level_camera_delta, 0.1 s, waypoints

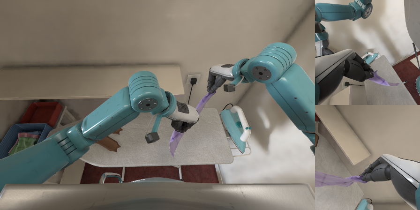R 207 397 354, 0 100 0, -31 0 95, 0, tips 16 45 125, 23 52 126, 5 48 126. L 79 422 206, 0 100 2, -98 0 -19, 0, tips 15 -40 124, 21 -48 125, 5 -46 125. Base. Head 0 54. Camera 1700, 0 81 58, 100 0 0

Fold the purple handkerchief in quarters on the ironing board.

R505500500500500500501t504535483i495475488m500489493 L496495500499500500500t504469485i496521489m500509494 E499500
